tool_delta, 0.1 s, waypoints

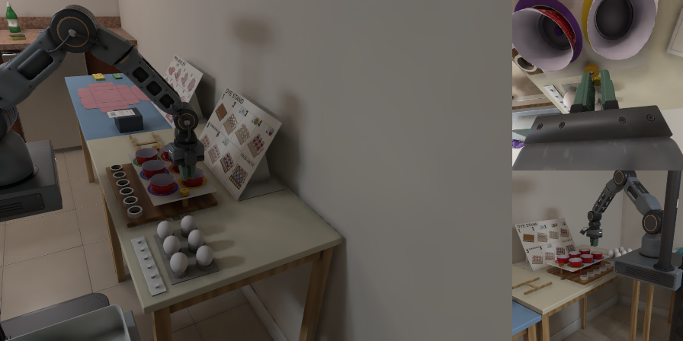R -179 580 980, 0 100 -1, 88 0 48, 13. Base. Camera 705, 3 49 87, 100 -6 0

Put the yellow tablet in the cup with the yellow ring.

R553536509500501500497 B500500500
